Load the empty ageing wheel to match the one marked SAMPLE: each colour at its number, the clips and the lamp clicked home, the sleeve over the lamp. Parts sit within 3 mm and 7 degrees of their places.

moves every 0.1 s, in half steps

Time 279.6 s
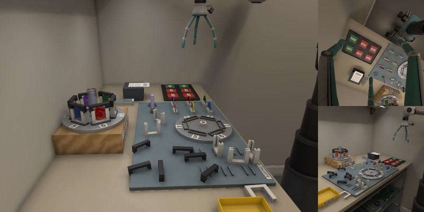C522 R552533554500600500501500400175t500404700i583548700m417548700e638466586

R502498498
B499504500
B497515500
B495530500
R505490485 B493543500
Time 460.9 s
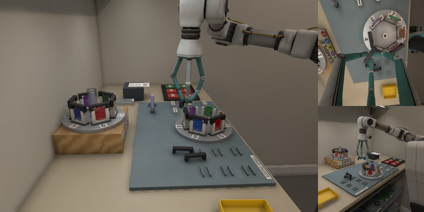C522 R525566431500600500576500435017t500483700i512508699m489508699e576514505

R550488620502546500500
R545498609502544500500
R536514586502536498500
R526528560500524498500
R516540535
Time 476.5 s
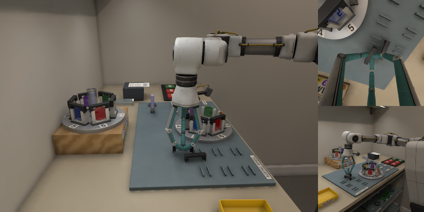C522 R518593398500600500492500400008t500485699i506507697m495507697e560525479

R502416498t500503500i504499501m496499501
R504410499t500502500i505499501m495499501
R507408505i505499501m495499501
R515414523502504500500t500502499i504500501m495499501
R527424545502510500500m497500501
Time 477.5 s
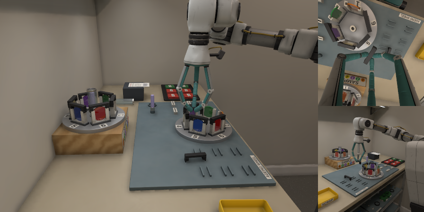C522 R529569417499600500478500402010t500485699i506508697m494508697e571513498

R568486620502524498500t500508498i498496499m502496499
R568486620502524498500t500506499i501496500m499496500
R566488618502524500500t500504499i502497500m498496500
R565490614502524500500t500502500i503498501m497497501
R561496607502522500500t500502500i503500502m497499501
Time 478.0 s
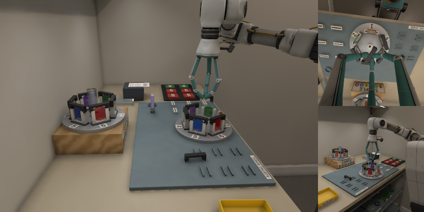C522 R543567442499600500462500407010t500485699i507507697m493508697e589514518

R550508587502518498500t500502500i504500502m497499501e587510568
R537524565500514498500t500501500i504500501m497500501
R524538542m496500501
R515546523
R509548510502502500500i502499500
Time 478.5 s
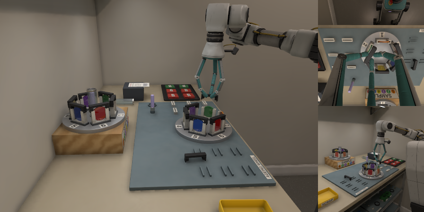C522 R550572455500600500454500411016t500484700i510509699m489509699e602517528

R507546503m498499500
R502530500
Rt500501499i502499500
R502504498
hold
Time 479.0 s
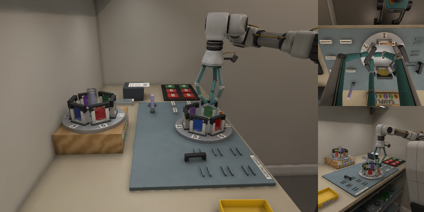C522 R551578456500600500453500412017t500484699i512509698m488509699e603519529

Rt500502500i497498499m504498499
Rt500507499i490496497m510496497
R503500497500500502500t500509498i487495496m512495496
R503502497503500503500t500507498i493497498m506497498
R503506497503500505500i499497500m501497500
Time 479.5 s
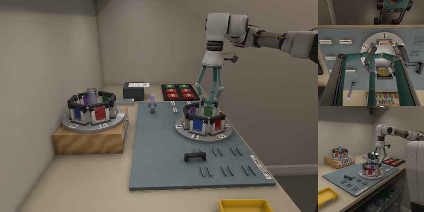C522 R551578456500600501453500412010t500485700i505508697m495508697e603519529

R503508497t500505498i503496500m498496500
R503510497t500504499i503497501m497497501
R502512498t500503499i504497500m496497500
R502510498i504498501m496498501
Rt500503499m496498501
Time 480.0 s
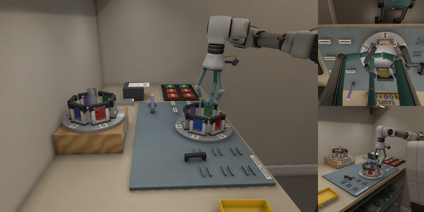C522 R551581456498600502453501412012t500485700i508508698m493508698e603520529

Ri504499501m496499501
Rt500502500
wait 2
Rt500501499i501499500m499499500
Rt500500499i499500500m501500500
Rt500499500i500501500m500501500
Rt500498500i502501500m498501500
Rt500498500i503501500m497501500
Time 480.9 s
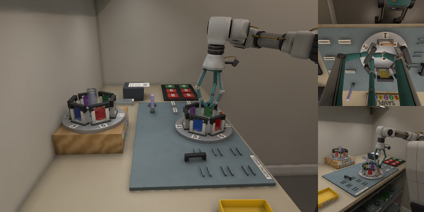C522 R551581456498600502453501412017t500483700i510510698m490510699e603521529

Rt500497500i503501500m497501500
Rt500493500i508503500m492503500
Ri508502501m492503501
Rt500496500i507502501m493502501
hold
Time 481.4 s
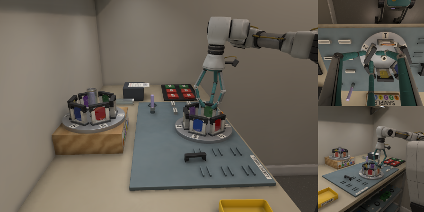C522 R551581456498600502453501412034t500475700i520512699m480513700e603521529

R502494498i502500500m498500500
R502486498
R502478498
R502474498
R504476501
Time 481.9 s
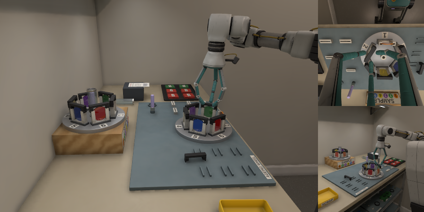C522 R551578455498600502453500412036t500476700i521512699m479513699e603520529

R506482507500500498500
R509488514497500497500
R511492520
R511494520497498497500
hold
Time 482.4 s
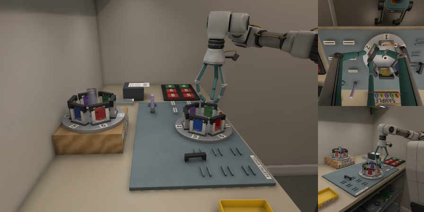C522 R552577459500600500454500411036t500475700i521512699m479513699e606519530

hold
R502498500500500500500
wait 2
R503504497
R503510497
R503516497
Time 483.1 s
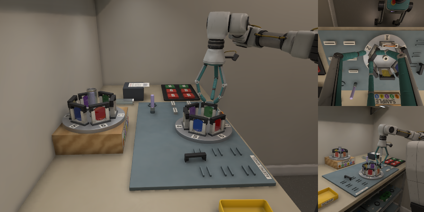C522 R553577459500600500454500411036t500475700i521512699m479513699e607520531

R502520498
R502522498
R502528500i500501501
hold
hold
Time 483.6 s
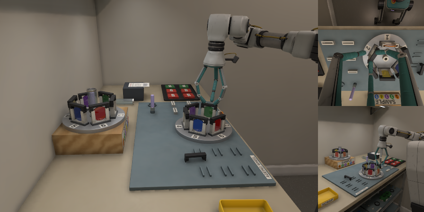C522 R552579459499600499454499411035t500476700i522510698m479511698e608521531

Ri499503503m499502503
R504520501
R504500501i499504504m499503503
R504482501m499503503e502486502
R502480500i500504503
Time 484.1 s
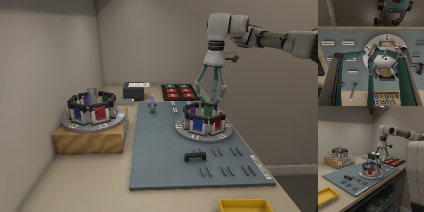C522 R553578459499600499454499411036t500475700i521512700m479513700e608520531

hold
R503490497i500500499m500499499
Ri500498498m501499499
hold
hold
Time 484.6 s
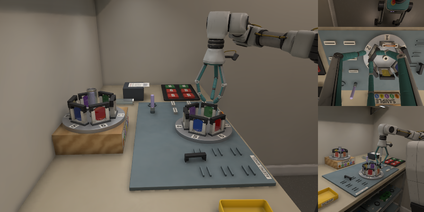C522 R552577459500600500454500411036t500475700i521513700m479513700e607519531

hold
R500496490
R494498483
R491498477
R491500477
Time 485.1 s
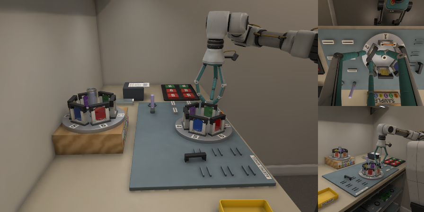C522 R551577457500600500454500411036t500476700i521513700m479513700e605518530

R494506483
R500514490
R501522494
R502524498
R502516498
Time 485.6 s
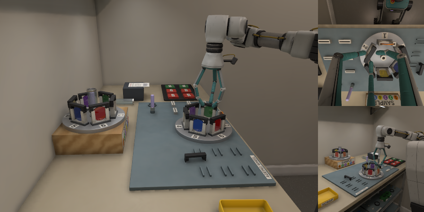C522 R551580456500600500454500411036t500475700i521513700m479513700e604520529

Rt500503500i498498500m503498499
Rt500505500i496497500m505496499
R502500498t500505500i496497500
Rt500505500i496498500m504498500
Rt500501500i499499500m501500500
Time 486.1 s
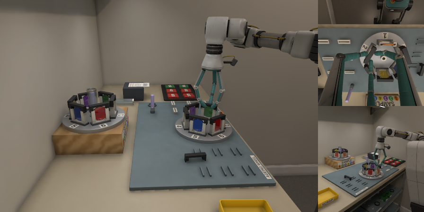C522 R551581455500600500454500411023t500482700i516509699m484509699e604520529

Rt500510497i488493496m512494496
Rt500502500i498499500m501499500
Rt500506498i493496498m507496498
Rt500515495i485490494m514490494
Rt500521492i478485489m521486490
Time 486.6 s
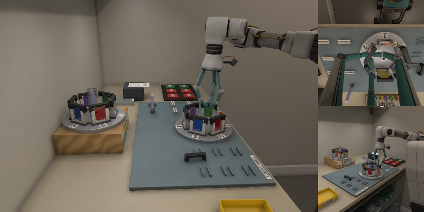C522 R550581456500600500454500411011t500485698i508507697m492507697e604520529

Rt500517494i485488493m515488493
R503494497t500515495i493489496m508489496
R503492497t500512496i498490498m503491498
Rt500510497i500491499m501492499
R502494498t500509498i502492500m499493500
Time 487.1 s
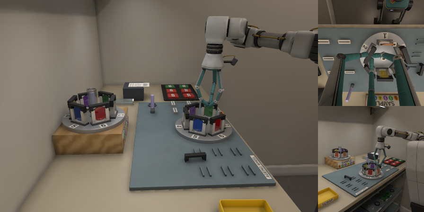C522 R551581455500600500454500411010t500484699i507506697m493506697e604520529

Rt500508498i503493500m498494500
Rt500508498i503495500m496495500
Rt500506498i504497500m496497500
Rt500505499i504498501m495498501
Rt500504499i502500500m498500500
R502498498502500500500i500499500m499499500
R501502496504500501500i501499500
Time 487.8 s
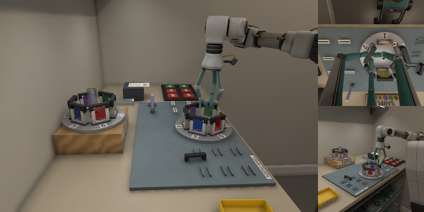C522 R551581455500600500454500411014t500484699i509507698m491507698e604520529

R501504496t500502500i501499500m500499500
R503504495504500501500t500499500i500499500
R502500498i501500500m499500500
Rt500498500i502501500m498501500
R502498498t500498500i503501500m497501500
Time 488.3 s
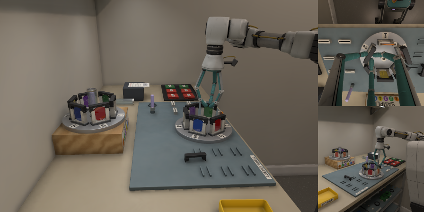C522 R550581455500600502454502411016t500482699i510508698m490508698e602520528

Rt500497500i504501500m496502500
Rt500494500i509504501m492504501
Rt500496500m492503501
Ri507503501
Rm496501501
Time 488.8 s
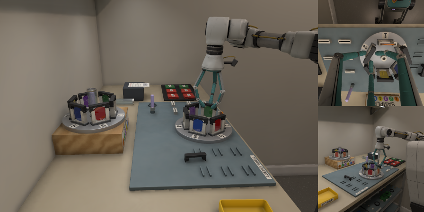C522 R550581455500600502454502411032t500476700i519512699m482511699e602520528

hold
hold
R502478498
R502460498
R502448498
R503450497
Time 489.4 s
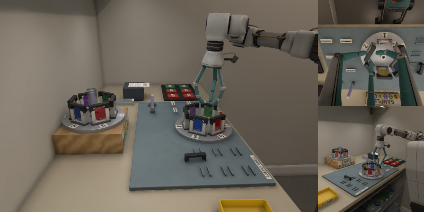C522 R550577455499600502454502411035t500476700i521512699m479512700e602519528

R503462497
hold
R502490498
hold
hold
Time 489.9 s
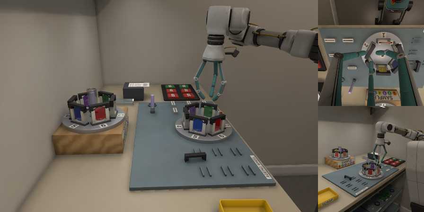C522 R550573455500600502454502411035t500476700i521512699m479512700e601517528

R502496498
R503486497e502504500
R503468497e503504497
R504448499e503496495
R504434499e502492491
R504430499e502486489
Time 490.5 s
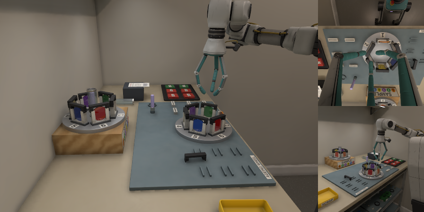C522 R551566455499600502454502411035t500476700i521512699m479512700e601516526

R502432498e502480489
R502438498e504476491
R502444498e504478491
R502456498e504484491
Re505496493
